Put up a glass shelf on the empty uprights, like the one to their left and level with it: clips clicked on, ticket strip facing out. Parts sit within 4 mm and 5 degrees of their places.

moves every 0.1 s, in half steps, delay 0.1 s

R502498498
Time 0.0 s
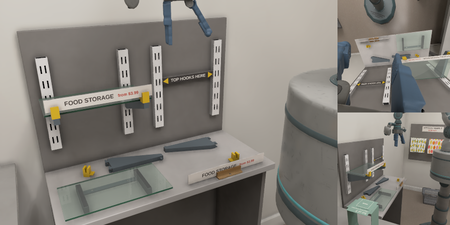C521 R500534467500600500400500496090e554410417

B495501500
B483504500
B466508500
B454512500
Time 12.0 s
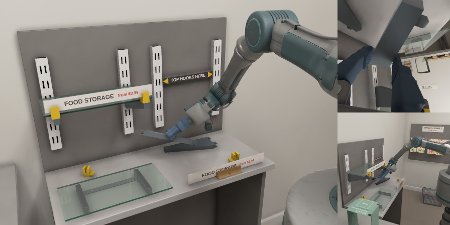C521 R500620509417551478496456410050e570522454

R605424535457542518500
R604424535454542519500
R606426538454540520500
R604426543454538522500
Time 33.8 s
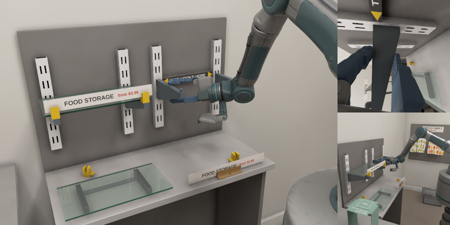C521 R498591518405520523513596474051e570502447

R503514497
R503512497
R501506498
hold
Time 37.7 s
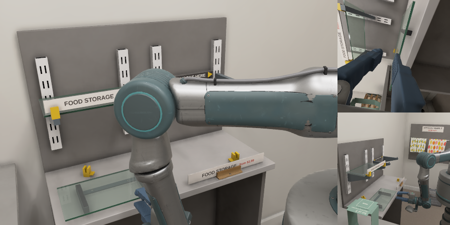C521 R469642433453500588495600498029e488549377

R462524500504508488500
R477510511
R490498511
hold
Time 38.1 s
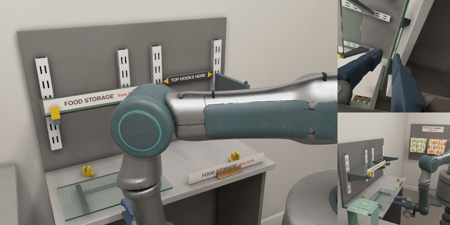C521 R463646434457500590500600500029e488552375

R501496498500500500500
hold
hold
R497496510
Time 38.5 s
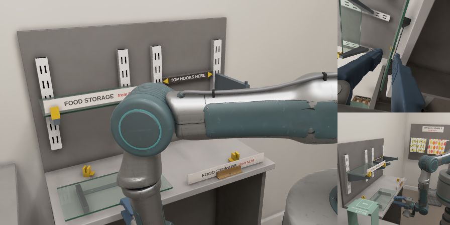C521 R463646434457500590500600500029e488552375

R490496522
R483496536
R478496542
R478496547
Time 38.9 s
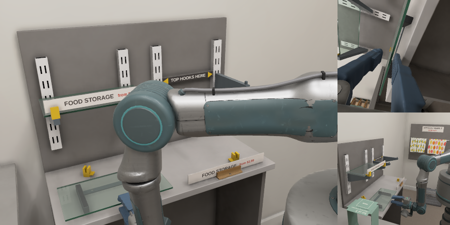C521 R460645439457500590500600500029e488551379

R476496546
R481496540
R486496529500500500472
R495494515
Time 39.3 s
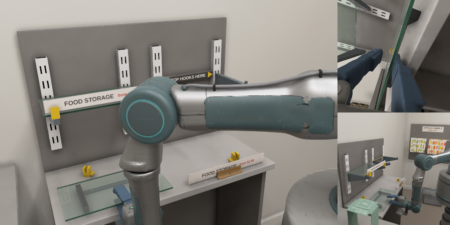C521 R456645448457500590500600500029e490551386

R498494504
hold
hold
hold
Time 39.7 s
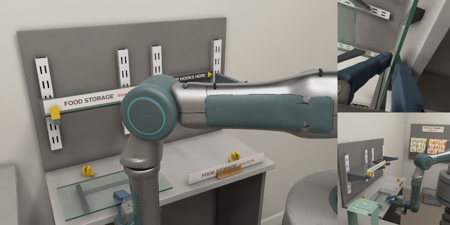C521 R455645450457500590500600500006e491551388

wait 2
R505486494
R511470490
R522438482
R532408475
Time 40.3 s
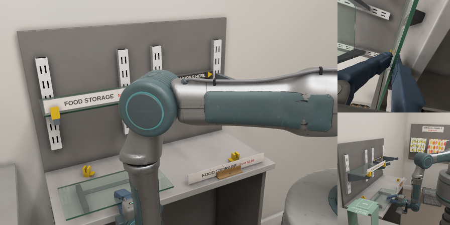C521 R456642449457502590501600498006e491548388

R540390472
R546384473
R547382476
R545380480
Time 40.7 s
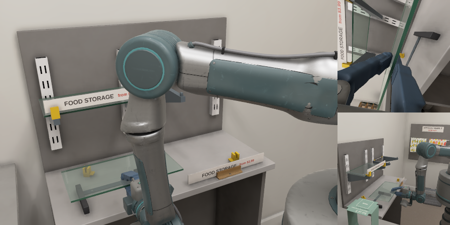C521 R464622443456503590501600498006e491529385

R544380483505502503500
R542378487
R542378491
R542376496505502503500
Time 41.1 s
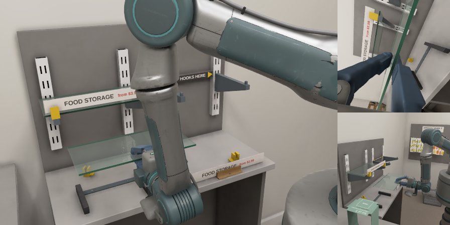C521 R473600440457503590501600498006e497507382

R546378506
R547382518
R550388535
R550394548
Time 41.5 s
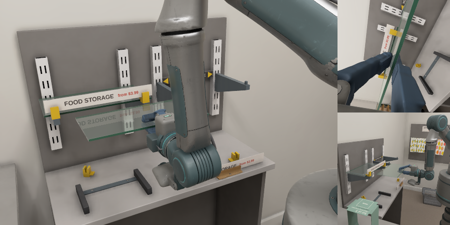C521 R483575443457503590502600498006e514480383

R551404564
R553414574
R555428584505504503500
R555438588
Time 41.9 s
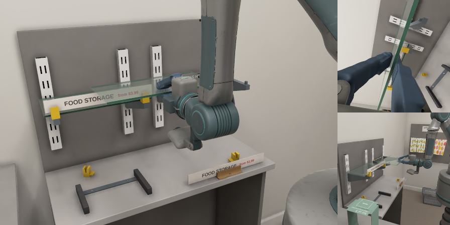C521 R494559458457502590501600499006e535465390

R557452594
R563466598503502504500
R567486598
R569500597
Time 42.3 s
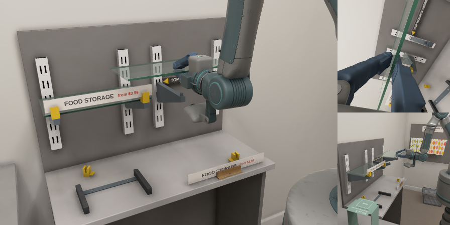C521 R506553477457502590501600499006e550461399

R569520592504502502500
R571532589
R571546584
R570550582504500502500
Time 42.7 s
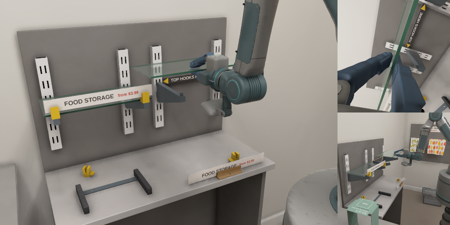C521 R519560496457501590501600499006e558468415

R566554580
R563552581
R551544578
R536536573
